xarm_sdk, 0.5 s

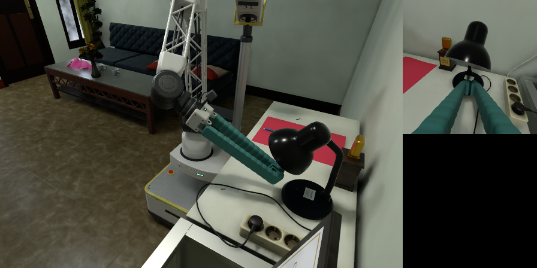R 496 538 87, -17 83 -53, 98 20 0, 0. Camera 1080 610 581, -73 -41 -55, -50 86 2
arm.set_servo_cartesian([495.5, 537.5, 86.7, -179.9, -58.2, 101.3])
arm.set_gripper_position(0)

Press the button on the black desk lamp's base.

arm.set_servo_cartesian([491.8, 558.7, 83.2, -179.8, -57.8, 101.6])
arm.set_gripper_position(4)
